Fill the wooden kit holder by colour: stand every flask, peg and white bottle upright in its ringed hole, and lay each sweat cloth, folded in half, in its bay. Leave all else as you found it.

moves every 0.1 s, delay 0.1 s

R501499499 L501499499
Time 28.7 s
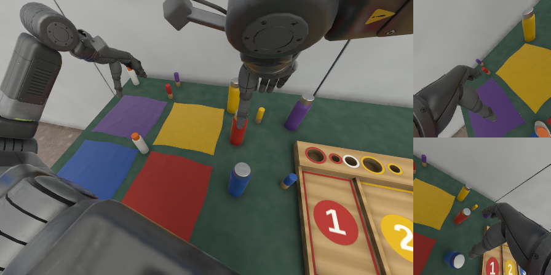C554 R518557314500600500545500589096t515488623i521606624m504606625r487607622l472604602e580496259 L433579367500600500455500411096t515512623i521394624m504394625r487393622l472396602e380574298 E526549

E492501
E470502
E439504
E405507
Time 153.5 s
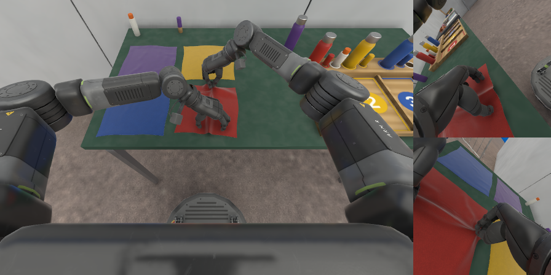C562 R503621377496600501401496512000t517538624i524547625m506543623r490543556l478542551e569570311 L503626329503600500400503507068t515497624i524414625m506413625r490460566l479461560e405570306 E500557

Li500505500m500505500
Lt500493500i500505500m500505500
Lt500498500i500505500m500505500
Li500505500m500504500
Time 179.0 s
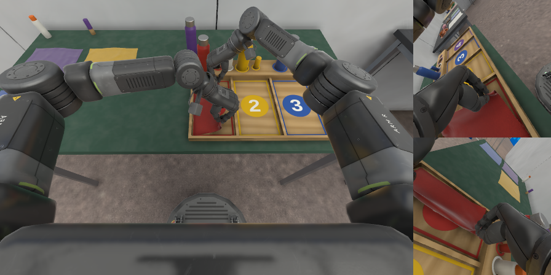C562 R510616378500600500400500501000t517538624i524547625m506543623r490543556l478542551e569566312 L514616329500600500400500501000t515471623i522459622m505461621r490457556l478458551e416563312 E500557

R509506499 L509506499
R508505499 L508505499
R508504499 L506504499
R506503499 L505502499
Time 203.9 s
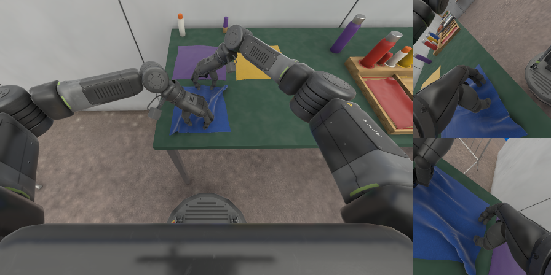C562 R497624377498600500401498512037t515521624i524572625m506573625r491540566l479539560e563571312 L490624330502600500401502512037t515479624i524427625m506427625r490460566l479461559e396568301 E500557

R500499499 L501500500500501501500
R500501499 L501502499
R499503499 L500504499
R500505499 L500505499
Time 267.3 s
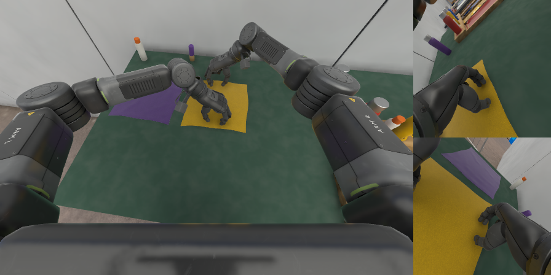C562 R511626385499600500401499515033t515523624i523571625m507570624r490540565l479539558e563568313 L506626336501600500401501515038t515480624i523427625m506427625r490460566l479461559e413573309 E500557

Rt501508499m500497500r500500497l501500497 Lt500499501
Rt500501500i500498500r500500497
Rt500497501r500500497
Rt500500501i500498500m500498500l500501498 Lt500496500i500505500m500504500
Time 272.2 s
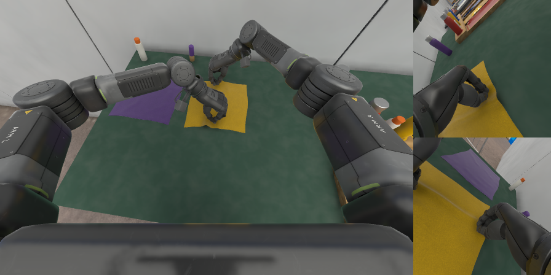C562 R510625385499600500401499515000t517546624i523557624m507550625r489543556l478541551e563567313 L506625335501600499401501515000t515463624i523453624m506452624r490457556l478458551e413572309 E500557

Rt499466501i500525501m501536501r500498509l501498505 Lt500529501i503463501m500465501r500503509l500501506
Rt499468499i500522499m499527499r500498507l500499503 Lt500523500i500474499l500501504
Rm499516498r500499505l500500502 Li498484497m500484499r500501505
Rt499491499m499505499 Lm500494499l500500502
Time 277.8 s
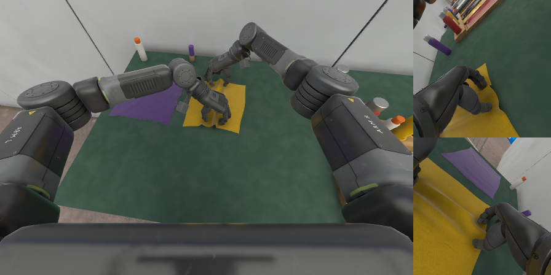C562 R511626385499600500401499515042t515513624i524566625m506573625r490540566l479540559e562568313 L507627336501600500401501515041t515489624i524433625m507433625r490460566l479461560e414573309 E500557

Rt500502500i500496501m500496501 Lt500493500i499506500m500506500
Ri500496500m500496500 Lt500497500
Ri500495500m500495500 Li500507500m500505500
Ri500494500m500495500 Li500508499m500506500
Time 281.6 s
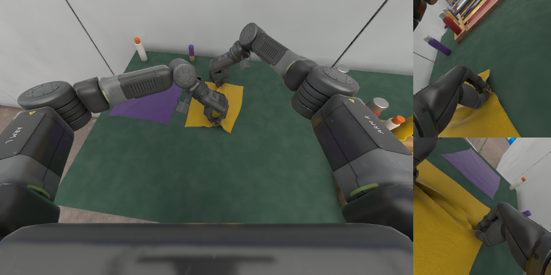C562 R510626385498600500401498515000t516532624i523544624m506543623r490543556l478542551e562568313 L507627336501600499401502516000t519465623i526453624m506456623r490457556l478458551e414573309 E500557

R500490499 L499490499
R500486499t502529488 L500487498
R500485498 L500485498
R500484498 L500485498
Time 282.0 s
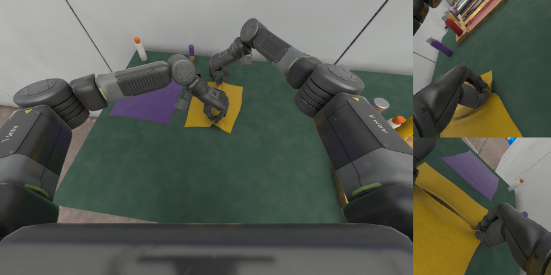C562 R510623385498600500401498515000t516532624i523544624m506543623r490543556l478542551e564567313 L507623335501600500401502516000t519465623i526453625m506457623r490457556l478458551e413571309 E500557

R500485499500500499500 L500485498
R501485499 L500485498500500501500
R500486498500501499500 L500485498
R500486499 L501486498501501501500
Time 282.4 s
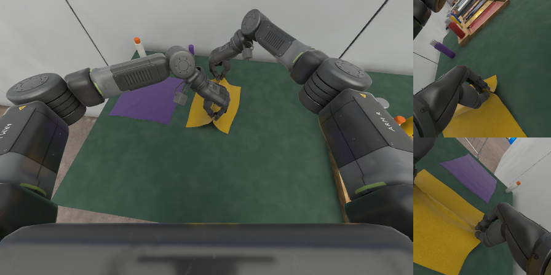C562 R510617385499600500401499516000t516532624i523544624m506543623r490543556l478542551e565564313 L507617335501600499401501515000t519465623i526453625m506457623r490457556l478458551e413568310 E500557

R500489499 L501489498e501491503
R500492499500500499500 L500492499
R500495499 L500495499
R500496499 L500497499
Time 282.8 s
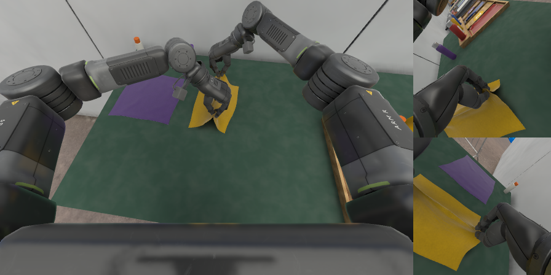C562 R510613385500600500401500516000t516532624i523544624m506543623r490543556l478542551e566562313 L507613335500600500401500516000t519465623i526453625m506457623r490457556l478458551e413565310 E500557

hold
hold
hold
R500497498 L500497498
R501494498 L501494497
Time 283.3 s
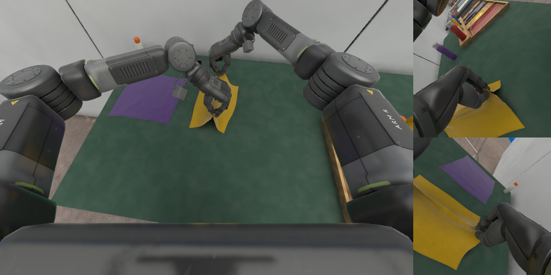C562 R510612385500600500401500516000t516532624i523544624m506543623r490543556l478542551e566561313 L507612334500600500401500516000t519465623i526453625m506457623r490457556l478458551e413564310 E500557

R503490497 L503490497
R504486496e507491500 L504486496
R505483495 L505483494
R506480494 L505480494
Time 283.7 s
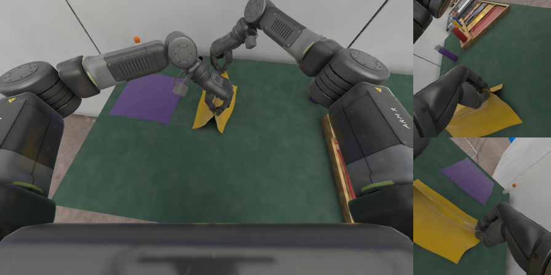C562 R512608384500600500401500516000t516532624i523544624m506543623r490543556l478542551e569559313 L508608333500600500401500516000t519465623i526453625m506457623r490457556l478458551e413563311 E500557

R507479494 L506480493
R508480494 L506480493
R508481492 L507481492
R509482491 L508482491
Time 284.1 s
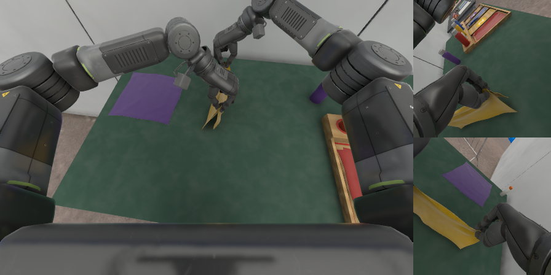C562 R514600381500600501401500516000t516532624i523544624m506543623r490543556l478542551e574555312 L511600331500600501401500516000t519465623i526453625m506457623r490457556l478458551e414559312 E500557

R510484490 L509484489
R510484489 L510485488
R511486488 L511486487e508489503
R512487487 L512486487
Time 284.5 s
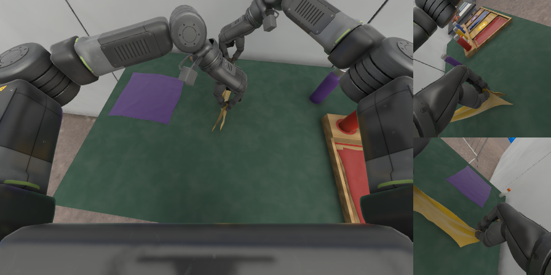C562 R518593377500600501401500516000t516532624i523544624m506543623r490543556l478542551e581553311 L515593327500600500401500516000t519465623i526453625m506457623r490457556l478458551e417555313 E500557

R512487487 L512487487
R511488487 L511488487
R510489488 L510489487
R509491490 L508491489
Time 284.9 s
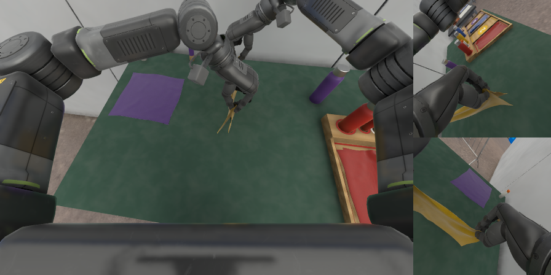C562 R523589372500600501401500516000t516532624i523544624m506543623r490543556l478542551e588552308 L519589322500600500401500516000t519465623i526453625m506457623r490457556l478458551e420552314 E500557

R506493493e507494497 L506493492
R503495495 L503495495
R501497497 L501497497
hold
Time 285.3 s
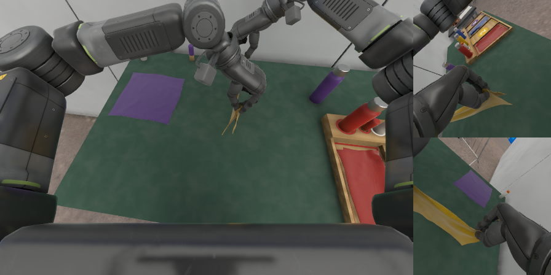C562 R526586370500600500401500516000t516532624i523544624m506543623r490543556l478542551e592549305 L522586319500600500401500516000t519465623i526453625m506457623r490457556l478458551e422550315 E500557

hold
hold
hold
hold
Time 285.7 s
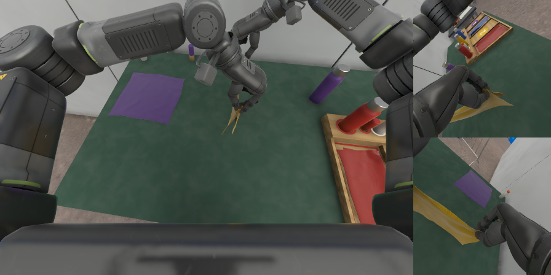C562 R526586370500600500401500516000t516532624i523544624m506543623r490543556l478542551e592549305 L522586319500600500401500516000t519465623i526453625m506457623r490457556l478458551e423550315 E500557

hold
hold
hold
hold
hold
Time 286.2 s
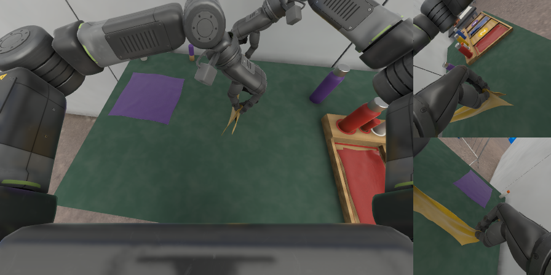C562 R526586370500600500401500516000t516532624i523544624m506543623r490543556l478542551e592549305 L522586319500600500401500516000t519465623i526453625m506457623r490457556l478458551e423550315 E500557

hold
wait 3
B497497500
B490492500
B481485500
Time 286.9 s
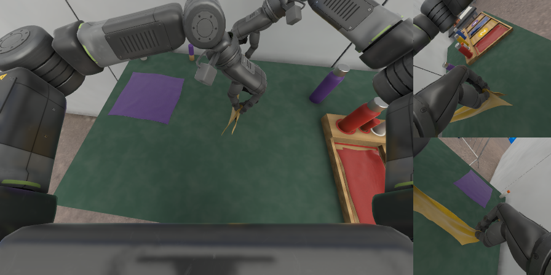C563 R526587369500600500401500516000t516532624i523544624m506543623r490543556l478542551e593549305 L522586319500600500401500516000t519465623i526453625m506457623r490457556l478458551e423550315 E500557

B472477500
B464470500
B458465500
B453461500
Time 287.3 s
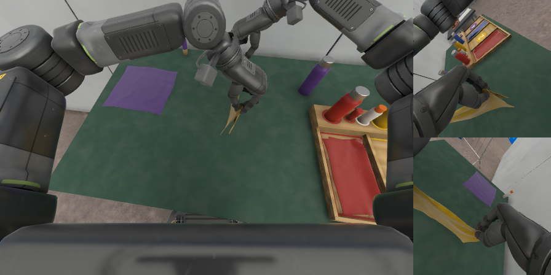C562 R526586369500600500401500516000t516532624i523544624m506543623r490543556l478542551e593549305 L522586318500600501401500516000t519465623i526453625m506457623r490457556l478458551e423549315 E500557

B450459501
B449458501
B450459500
B452460500
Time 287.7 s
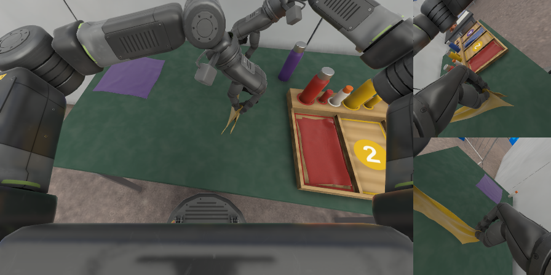C562 R526586370500600500401500516000t516532624i523544624m506543623r490543556l478542551e590549308 L522586319500600500401500516000t519465623i526453625m506457623r490457556l478458551e420549318 E500557

B457464500
B462468500
B468474500
B477481500
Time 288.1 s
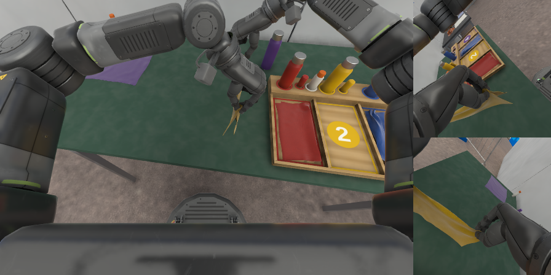C562 R526586370500600500401500516000t516532624i523544624m506543623r490543556l478542551e590550308 L522586320500600501401500516000t519465623i526453625m506457623r490457556l478458551e420550317 E500557

B486488500
R498499501
L498500502499500500500 B499496500
B499490500
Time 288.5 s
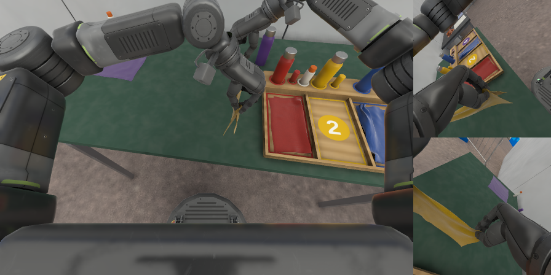C562 R525586370500600501401500516000t516532624i523544624m506543623r490543556l478542551e591550306 L521586320500600501401500516000t519465623i526453625m506457623r490457556l478458551e422550316 E500557

B497482501
B496474500
B495468500
B494461500
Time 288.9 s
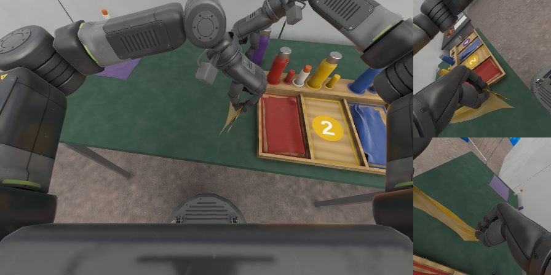C562 R527586369500600500401500516000t516532624i523544624m506543623r490543556l478542551e592549305 L523586319500600500401500516000t519465623i526453625m506457623r490457556l478458551e422550315 E500557

B493456500
B492451500
B492446500
B492443500
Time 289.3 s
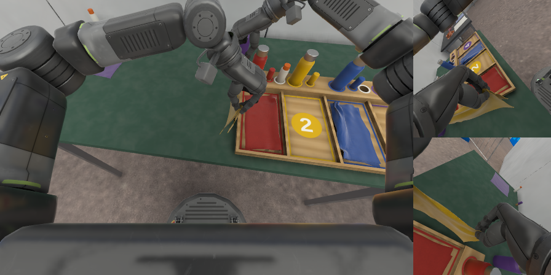C562 R526586370500600500401500516000t516532624i523544624m506543623r490543556l478542551e590549306 L522586319500600500401500516000t519465623i526453625m506457623r490457556l478458551e421550315 E500557

B491439500
B490437500
B490435500
B490434500
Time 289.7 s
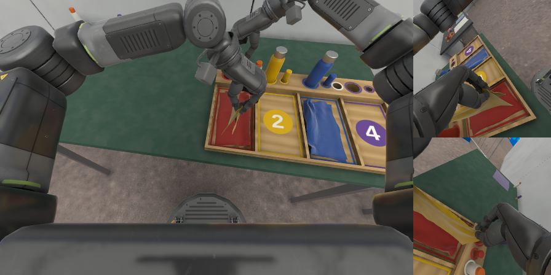C562 R526586370500600500401500516000t516532624i523544624m506543623r490543556l478542551e589549306 L522586319500600500401500516000t519465623i526453625m506457623r490457556l478458551e420550315 E500557

B490434500
B490435500
B490436500
B491440500
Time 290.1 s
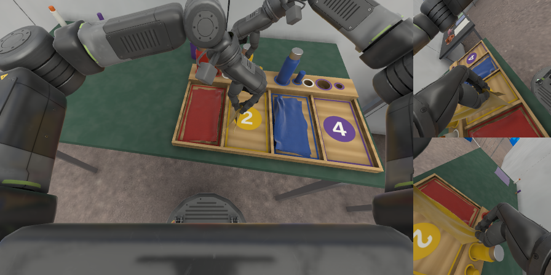C562 R526586370500600500401500516000t516532624i523544624m506543623r490543556l478542551e589549306 L522586319500600500401500516000t519465623i526453625m506457623r490457556l478458551e419550316 E500557

B492443500
B492445500
B492451500
B493457500
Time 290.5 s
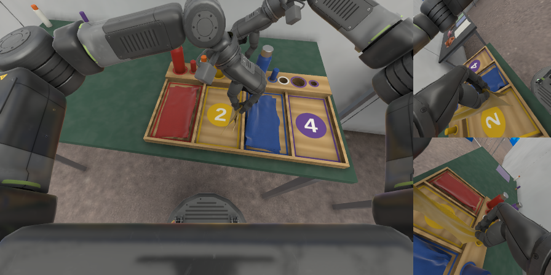C562 R526586370500600500401500516000t516532624i523544624m506543623r490543556l478542551e589549306 L522586319500600500401500516000t519465623i526453625m506457623r490457556l478458551e420550315 E500557

R498498499500500500500 L497498498 B494463500
B495468500
B497476500
R498499499 B498482500
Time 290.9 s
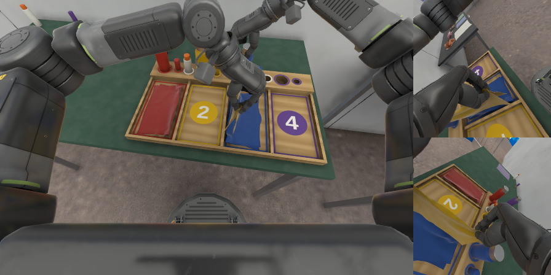C562 R526586370500600500401500516000t516532624i523544624m506543623r490543556l478542551e590549306 L521586319500600500401500516000t519465623i526453625m506457623r490457556l478458551e420550315 E500557

B498489500
hold
hold
hold
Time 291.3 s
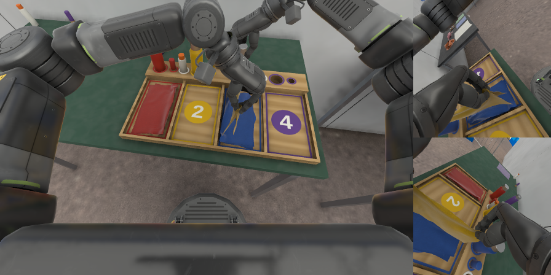C562 R525586370500600500401500516000t516532624i523544624m506543623r490543556l478542551e591549306 L521586319500600500401500516000t519465623i526453625m506457623r490457556l478458551e422550315 E500557

hold
hold
hold
hold
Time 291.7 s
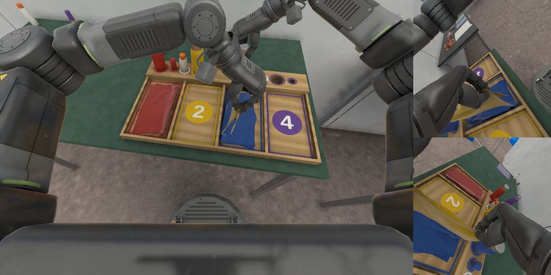C562 R526586370500600500401500516000t516532624i523544624m506543623r490543556l478542551e592550305 L522586319500600500401500516000t519465623i526453625m506457623r490457556l478458551e423550315 E500557

hold
hold
L499499499
hold
